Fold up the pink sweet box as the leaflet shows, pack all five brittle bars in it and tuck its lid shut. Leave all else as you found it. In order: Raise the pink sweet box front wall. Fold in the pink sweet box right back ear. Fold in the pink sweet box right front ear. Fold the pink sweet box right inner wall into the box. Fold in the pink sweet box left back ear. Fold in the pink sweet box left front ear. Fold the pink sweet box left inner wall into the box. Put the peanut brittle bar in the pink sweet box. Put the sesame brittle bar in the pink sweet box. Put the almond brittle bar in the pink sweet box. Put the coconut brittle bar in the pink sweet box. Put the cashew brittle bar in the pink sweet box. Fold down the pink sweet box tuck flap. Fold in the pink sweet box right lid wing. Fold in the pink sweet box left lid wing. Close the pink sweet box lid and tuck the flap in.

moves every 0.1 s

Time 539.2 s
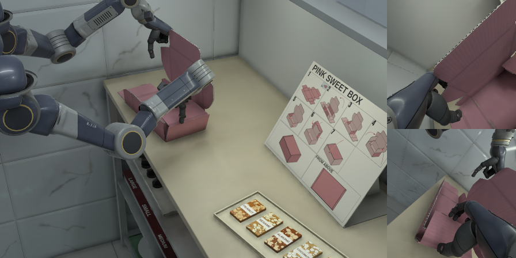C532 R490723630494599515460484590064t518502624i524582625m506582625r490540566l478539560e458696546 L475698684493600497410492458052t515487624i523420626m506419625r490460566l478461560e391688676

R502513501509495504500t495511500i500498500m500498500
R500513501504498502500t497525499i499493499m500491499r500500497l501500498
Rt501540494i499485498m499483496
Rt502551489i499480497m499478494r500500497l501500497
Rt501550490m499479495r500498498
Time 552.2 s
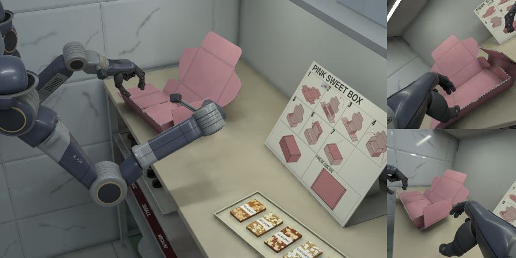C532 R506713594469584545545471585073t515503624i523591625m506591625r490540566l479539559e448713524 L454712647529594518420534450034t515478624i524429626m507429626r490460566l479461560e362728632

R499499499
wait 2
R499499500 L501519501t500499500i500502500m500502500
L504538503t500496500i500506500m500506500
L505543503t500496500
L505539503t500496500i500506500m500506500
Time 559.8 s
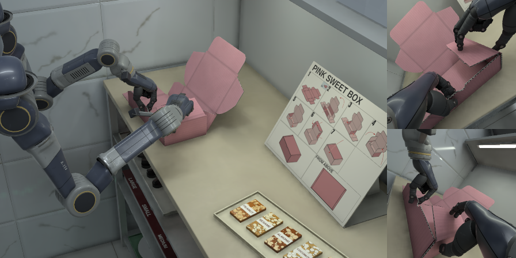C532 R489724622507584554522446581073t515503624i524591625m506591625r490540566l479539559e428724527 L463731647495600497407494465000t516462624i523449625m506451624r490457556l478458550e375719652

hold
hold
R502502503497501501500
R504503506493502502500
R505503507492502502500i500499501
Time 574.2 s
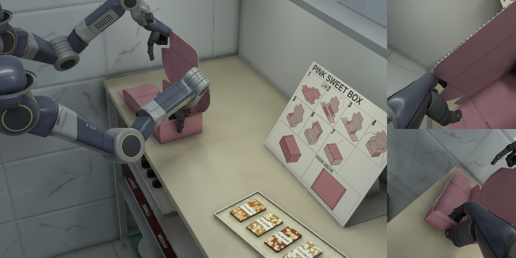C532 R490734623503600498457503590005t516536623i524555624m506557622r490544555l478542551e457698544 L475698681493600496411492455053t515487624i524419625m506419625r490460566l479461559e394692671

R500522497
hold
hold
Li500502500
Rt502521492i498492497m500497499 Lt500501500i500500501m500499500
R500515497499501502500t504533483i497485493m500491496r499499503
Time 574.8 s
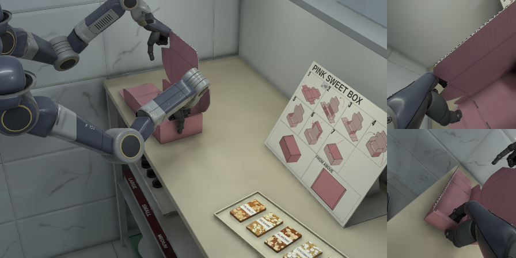C532 R490735624504600499457503590005t516536623i523555624m506556622r490543554l478542551e457698544 L475698681493600496411492455053t515487624i524419626m506419625r490460566l479461559e394692671

R500510497t505540477i496481491m500488494r499500502 L501499500
R499505498499500502500m499488493 Li500500499
R499501498500500501500t505541476i495480490m499487493 Li500499499
R503500489500501501500 L503502499497500498500
R507500479500503501500i496479489 L507506499495501497500
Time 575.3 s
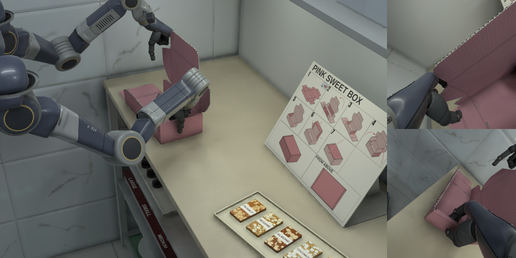C532 R491735622505600499456503590003t516537623i523555625m508556622r490544555l478542551e457699542 L477699681494600494411492455055t515488624i524418625m506418625r490460566l479461559e394692671

R509500473500503501500 L510509498494502496500
R509500471500503501500e502505482 L510510498494501496500
R509500472500503501500 L510510499494501496500
R509500474 L510510499494501495500
R509500474500502500500 L510510499494501495500
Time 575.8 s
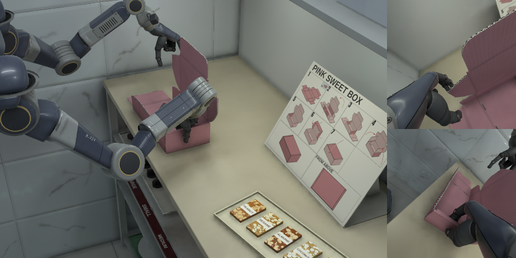C532 R496735608505600499461503592003t516537623i522555625m509556622r489544555l478542551e457703533 L483704681501598482410493458055t515488624i524418625m506418625r490460566l479461559e394695669

R509500474500503500500 L511510499494502496500
R509500474500503501500t506540476m496486491 L511511499494502496500
R509500474500502501500 L510511499494501495500
R508500479499502500500 L506515499492500495500
R505501485 L503519498490500494500
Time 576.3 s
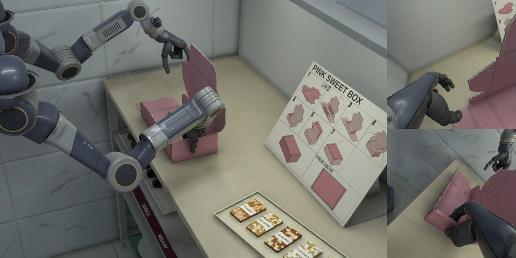C532 R502735595505600498465503594003t516538623i522555625m509556622r489544555l478542551e456706526 L489711680508595470408496461055t515488624i524418625m506418625r490460566l479461559e394698666

R502501492498501500500 L499526497488500493500
L495530497486500492500
R499502499497500499500 L493533496484500492500
R499502499497500499500 L494534496484500492500
R499503500497500499500 L494533496485499492500
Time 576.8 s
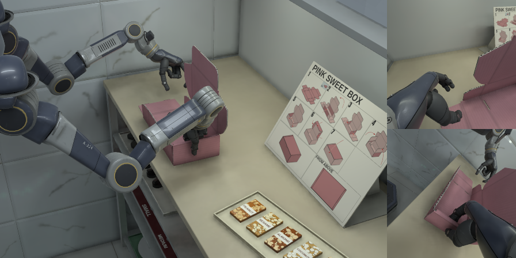C532 R502735593506600495466507594003t516538623i522555625m509556622r490543555l478542551e456705526 L488727678521581445407498462055t515488624i524418625m506418625r490460566l479461559e388709659

R499504499497500499500 L494531495485499492500
R499509499 L496520496490500495500
R499514499 L499507498497500498500
R499515498m496487494
hold
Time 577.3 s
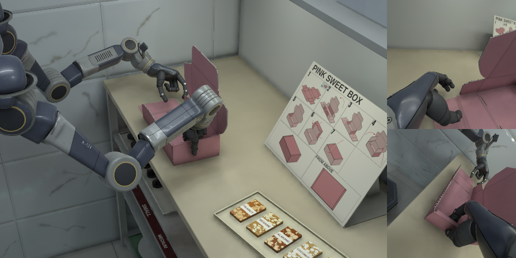C532 R502735593508599493466509594003t515537623i522555624m508556621r489544555l478542551e456705526 L486735676527570435408500462055t515488624i524418625m506418625r490460566l479461559e386713655

hold
R500515499
hold
hold
L502501500
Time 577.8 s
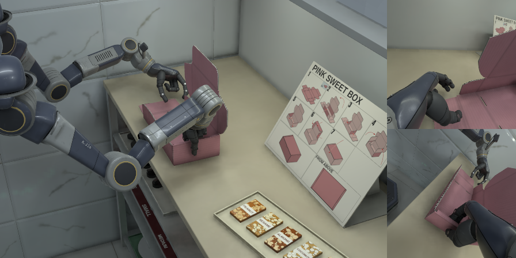C532 R502735593508599493466509593003t515537623i522555624m505556621r489544555l478542551e457705526 L486735676527571435408500462055t515488624i524418625m506418625r490460566l479461559e386713655

L502501501
hold
hold
hold
L510500481500501500500
L516500463500502500500e501506491
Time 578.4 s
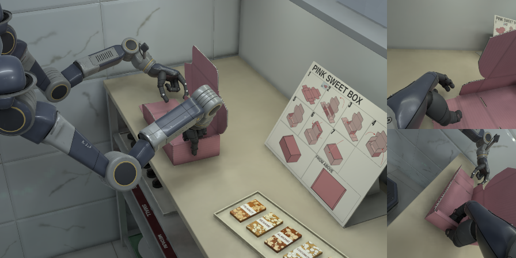C532 R502735593508599493466510593003t515537623i522555624m505555621r489544555l478542551e457705526 L488735673527571435408500462055t515488624i524418625m506418625r490460566l479461559e387713654

L503500463
L485500473
L480500476501500500500
L483500473504500499500
L491501469508500498500i500502500
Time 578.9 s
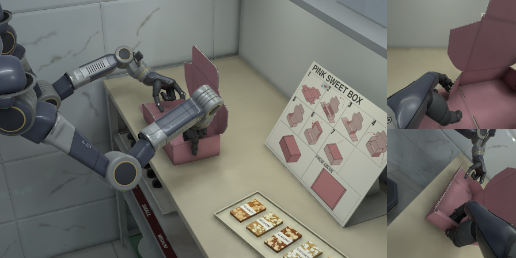C532 R502735593508599493466510593003t515537623i522555624m505555621r489544555l478542551e457705526 L483735657527573437407502462055t515488624i524417625m506418625r490460566l479461559e379721645

L498502468511500497500
L506502469513500496500i500503500
L513502471515499495500
L520502474515499495500
L523501478514499496500
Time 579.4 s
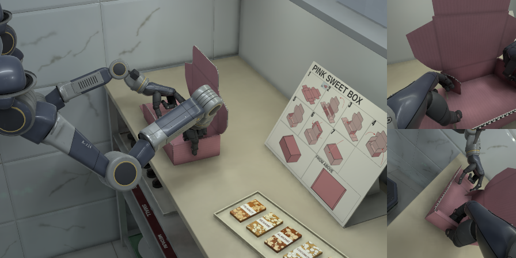C532 R502735593508599493466509593003t515537623i522555624m505555621r489544555l478542551e457705526 L487737642534584457409519463054t515488624i523420625m506418625r490460566l479461559e375725636

L516501487509499497500i501499501
hold
Li500499500
hold
hold
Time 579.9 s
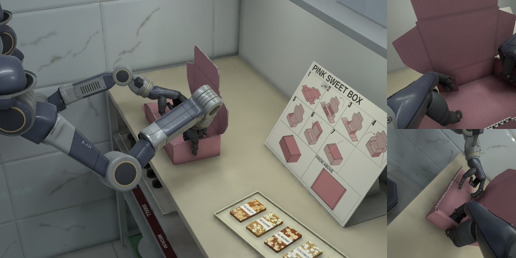C532 R502735594508599493466509594003t515537623i522555624m504555621r489544555l478542551e457705526 L491737639537586464410524464054t515488624i524419626m506419625r490460566l479461559e376725635

hold
L487500509493501503500m500498501
L474499519486502505500
L472498528483502505500
L477497533484502505500m500501500
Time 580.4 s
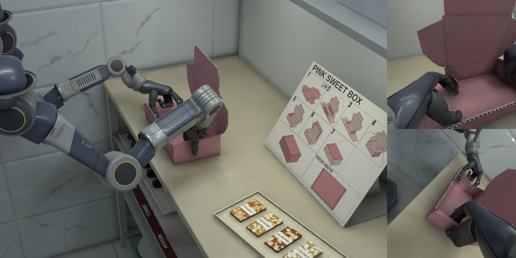C532 R502735594508599493466509594003t515537623i522555624m504555621r489544555l478542551e457705526 L481736648531579447408511463055t515488624i524419625m506417626r490460566l479461559e374725636

L481490533
L482481530499501500500m500501499
L480476525508500499500
L476475520514498498500e490500503
L471479516516498499500
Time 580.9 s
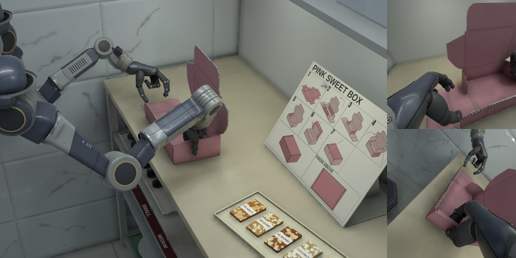C532 R502735594508599493466509594003t515537623i522555624m504555621r489544555l478542551e457705526 L469725662532583455408516463055t515488624i524419625m506419625r490460566l479461559e372724641

L466486511515498501500
L463502500509499501500
L461517489503500501500
L462526483
L468528480
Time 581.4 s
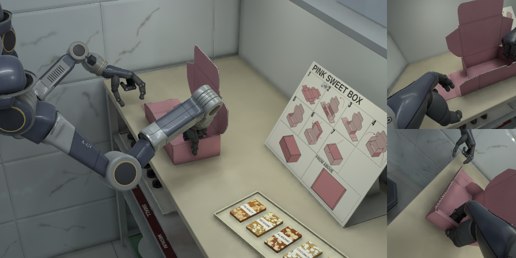C532 R502735594508599493466509594003t515537623i522555624m504555621r489544555l478542551e457705526 L448731660533588466409519464055t515488624i524419625m506419625r490460566l479461559e362729624

L490519472
L513506467
L527499478499502503500
L531496493498503506500
L532495497497503507500
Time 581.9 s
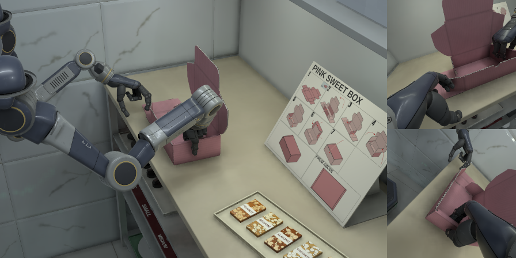C532 R502735594508599493466509594003t515537623i522555624m504555621r489544555l478542551e457705526 L457733649526589463407513466054t515488624i524419625m506419625r490460566l479461559e361729622

L531495493497504508500
L528495486497504510500
L523494479496504512500
L516494476495504514500i501497500e526486530
L510495475495504515500i501497500
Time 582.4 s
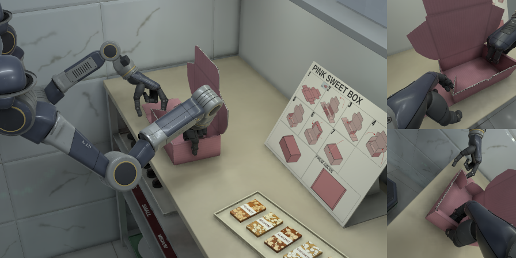C532 R502735594508599493466509594003t515537623i522555624m504555621r489544555l478542551e457705526 L468730640503589455404489473055t515488624i523418625m506419625r490460566l479461559e375723642

L505495475496504515500i501498500
L501495476496503515500
L500497485498502509500
L500499495i500501500
Li500502500
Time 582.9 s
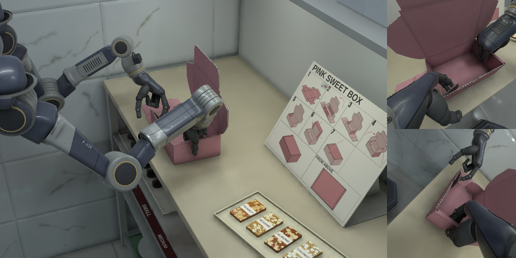C532 R502735594508599493466509594003t515537623i522555624m504555621r489544555l478542551e457705526 L468728632486586452407472477056t515488624i524417625m506419625r490460566l479461559e384718647

L500500500500500500500
hold
L501501502500500499500i500502500
L503503513502498492500i500503500
L503505524504497485500
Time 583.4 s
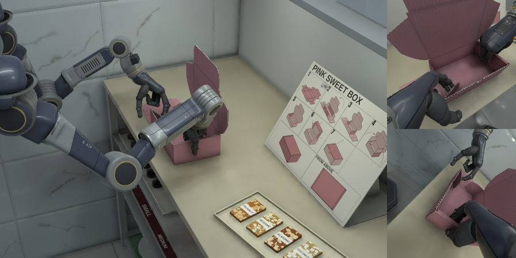C532 R502735594508599493466509593003t515537623i522555624m504555622r489544555l478542551e457705526 L469729636494588453405481475055t515488624i524418625m506419625r490460566l479461559e382719646

L496506531505496482500
L489506535504496483500
L483503540499497487500i500499500
L481500545493498492500
L481498546488499496500
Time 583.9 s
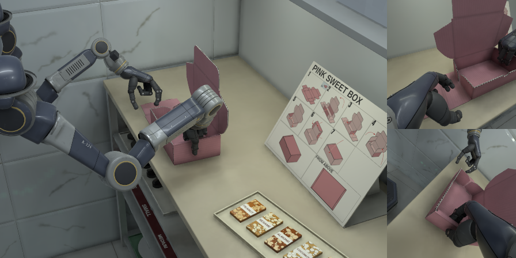C532 R502735594508599493466509593003t515537623i522555624m504555622r489544555l478542551e457705526 L462730657518585451405503470055t515488624i524419625m506419625r490460566l479461559e370725639

L482498543485498498500
L484502535486493497500
L487506527487488495500
L489507523488486494500
L489508522488486494500
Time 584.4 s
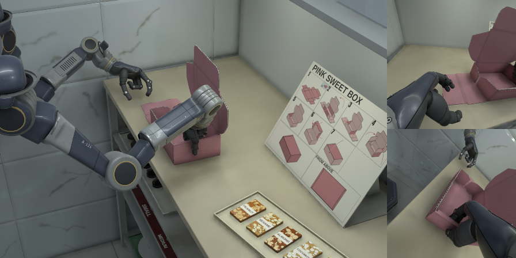C532 R502735594508599493466509594003t515537623i522555624m504555622r489544555l478542551e457705526 L454731674536568436412501453055t515488624i524419625m506419625r490460566l479461559e368725640

L489507523488486494500
L490507521490488495500
L495504511494493498500
L499501503
hold
hold
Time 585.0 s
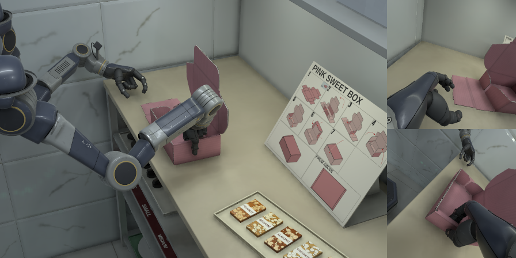C532 R502735594508599493466509594003t515537623i522555624m504555622r489544555l478542551e457705526 L451733681549557434420499441055t515488624i524419625m506419625r490460566l479461559e366726637

R499507498499500501500 L504501501e498499505
R500500498501500500500 L506502504501501500500
R500499497505500501500 L504502503
R501500495508500503500 L501502500
R501500493510500504500 L498502499
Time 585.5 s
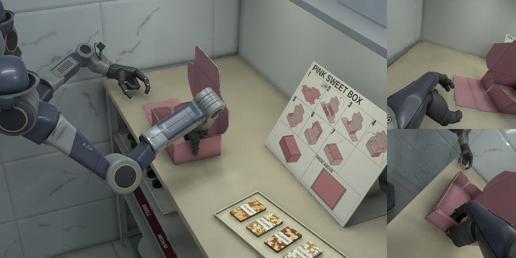C532 R503735593506600499465503594003t515538623i522556625m504556622r489543556l478542551e456706525 L453735683548558434419500441055t515488624i524419625m506419625r490460566l479461559e366725639

R500500493511500504500 L498503499
R501501494510501504500 L499503499
R501501495509501503500 L499503499
R500501497506500502500 L499502500
L500501500
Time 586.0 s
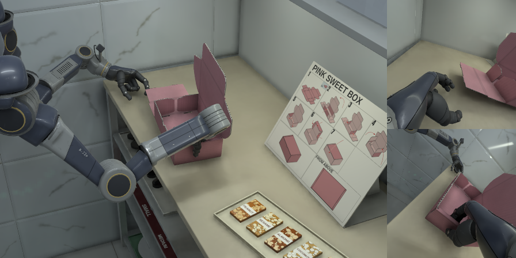C532 R503735591500599516466485593003t515538623i522556625m504556622r489544556l478542551e453709522 L453736683548558434419500441055t515488624i524419625m506419625r490460566l479461559e365726639

hold
hold
hold
Rt506539477i497477489m501486492
L498499499
hold
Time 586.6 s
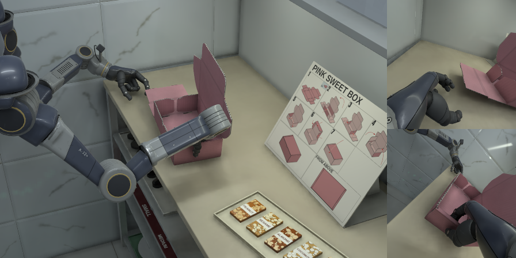C532 R503735591500599516466485593003t516538623i523556625m510556622r489544556l478542551e453709522 L453736683548558434419500441055t515488624i524419625m506419625r490460566l479461559e366725639

R499501499
hold
hold
L507500497500502499500
L514499494500504499500
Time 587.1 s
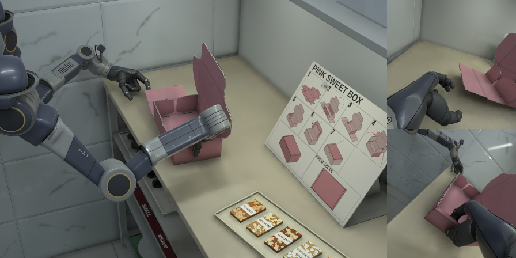C532 R503735591500599516466485593003t516538623i523556625m509556622r489544556l478542551e453709522 L455736682547557433418500443055t515488624i524419625m506419625r490460566l479461559e366725639

L514499490500504500500
L510499485
L507499482
L506499482
R498501501497500499500i496478489m496485491 L503499489
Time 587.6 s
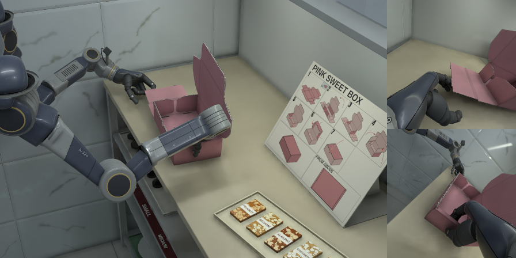C532 R503735591500599515466486593003t516538623i523556625m509556622r489544556l478542551e453709522 L460736674545557432416500445055t515488624i524418625m506419625r490460566l479461559e367726638

R498501502494500498500 L501499495
R498502503493500498500
R498502504493500497500t506539477m500486492 L501499499
R498502504493500497500
R498502503493500497500 L501499499500501499500
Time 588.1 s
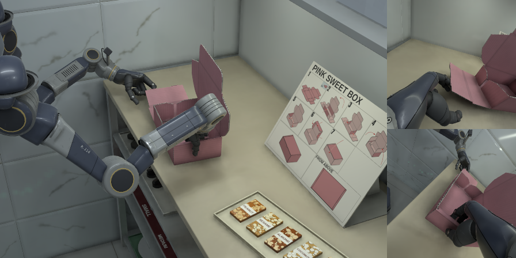C532 R503735592505600503466499594003t515538623i522556625m501555622r489543556l478542551e455707524 L460736674545557431416500445055t515488624i524418625m506419625r490460566l479461559e367726637

R498503503493500497500m504488494 L501498499
R498503503493500498500 L501497499501501500500
R498503503495500498500 L502489495503504499500
R498503502497500499500m503487493 L504480491505507498500
R498503501498500500500 L506475488508511497500
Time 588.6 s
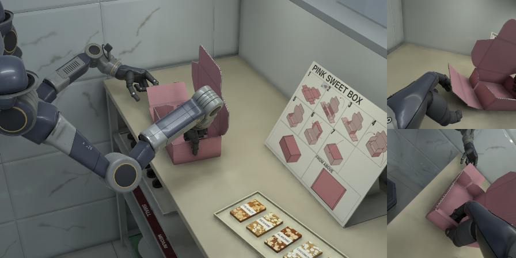C532 R503735593508600494466508594003t516537623i522556625m507555622r489543556l478542551e456706526 L462730671541560431412505452055t515488624i524418625m506419625r490460566l479461559e368725639

L508473486509513497500
Rm497486492 L509475483510514496500
L509477481510514496500
L508482483510514495500
L508486485510514495500
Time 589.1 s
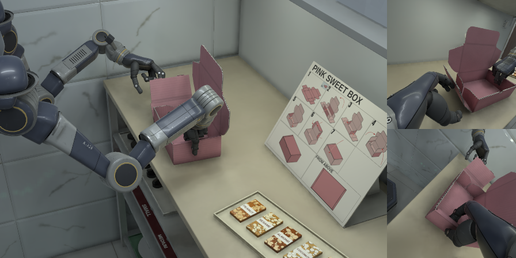C532 R503735593508600494466508594003t516537623i522555625m509555622r489543556l478542551e456705526 L466719663528570435404519479054t515488624i524419625m506419625r490460566l479461559e373722647

L508490487510514495500i500499500
L508492487511514494500
L508493488511513494500
Rm496485491 L508493488510512495500
L504496492506508496500
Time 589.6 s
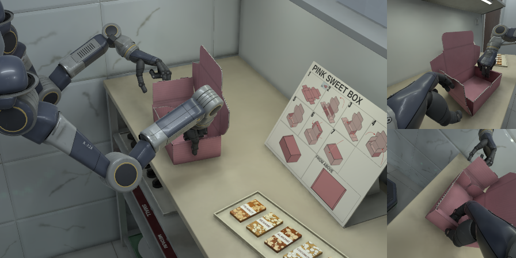C532 R503735593508600494466508594003t516537623i522555625m507555622r489543556l478542551e456705526 L471715657520580444405529507054t515488624i523419625m506419625r490460566l479461559e378718652

L501498497
Rm499486492
Li501499500
Rm501488493 L500500499500501500500
Rm504489494 L504499493503506497500e502496505
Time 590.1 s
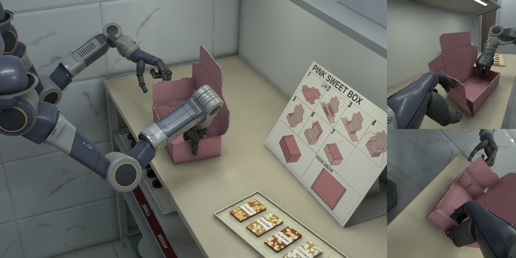C532 R503735593508599494466509594003t515537623i522556625m504555622r489543556l478542551e456705526 L471715657520580444405531510055t515488624i524418625m506419625r490460566l479461559e379717652

L509499487507511493500i500499500
Rm500487493 L511498485509513491500
L511498484509514491500
L510499485508515492500
L509501488508516493500
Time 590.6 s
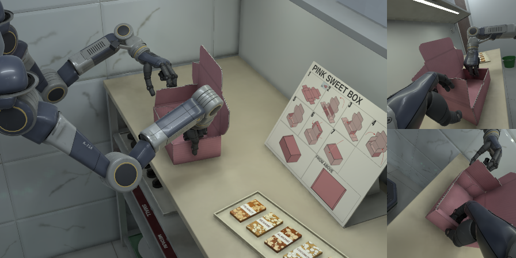C532 R503735593508599494466509594003t516537623i522555625m503555622r489543556l478542551e456705526 L477715649519585452418541540054t515488624i523419625m506419625r490460566l479461559e384714655

L509502490508516494500i501498501
L509504490508516495500
L509507492509515493500
L509508494508514491500i501496500
L509511495506513490500
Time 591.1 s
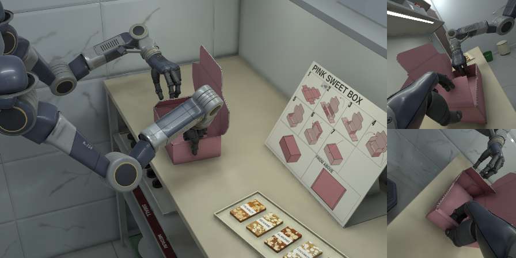C532 R503735593508599494466509594003t515537623i522556625m503555622r489543556l478542551e456705526 L482718646519590460439543567055t515488624i525418626m506419625r490460566l479461559e392708658

L509512496503513490500
Rt505539477m502488493 L508513495501512492500i499498500
L507512494502512495500
L506510494507511500500
L505507493512510504500i499500499
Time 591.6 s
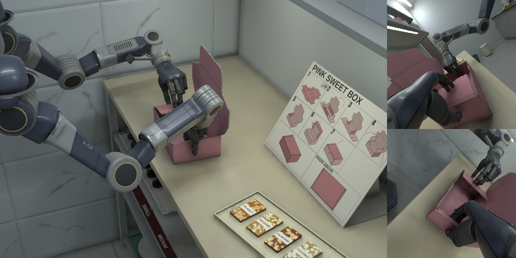C532 R503735593508599494466509594003t516537623i522556625m504555622r489543556l478542551e456705526 L486724644517591462460541582055t515488624i524416626m506419624r490460566l479461559e400702658

L504507492515509505500i500502500
L502506493515509505500i500502500m500498501
L501504496510506503500
hold
Lm500499501
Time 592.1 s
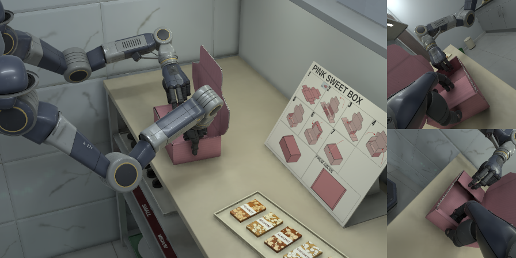C532 R503735593508600494466509594003t515537623i522556625m504555622r489543556l478542551e456705526 L487727642508597477468524591055t515488624i524418626m506418625r490460566l479461559e405696659

hold
L499500499501500501500t500496500i500504500m500504500
L500502498507500503500t500495500i500505500m500505500
Rt504539477 L500505498513500505500t500495500i500505500m500506500
L500506497515500505500t500501500i500505500m500506500
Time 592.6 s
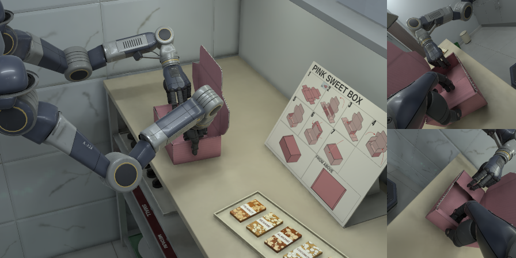C532 R503735593508600494466509594003t515537623i522556625m504555622r489543556l478542551e456705526 L487728642503599490467511594048t515485624i524423626m506421626r490460566l479461559e406695659

L500506497516500506500i500505500m500506499e506491501
L500506498516500506500i500506500m500506499
L500506499515500505500i500506500m500506500
L499506501511500504500t501492499i500503499m500503499
L499505502507500503500i500502499r500500498l500500499
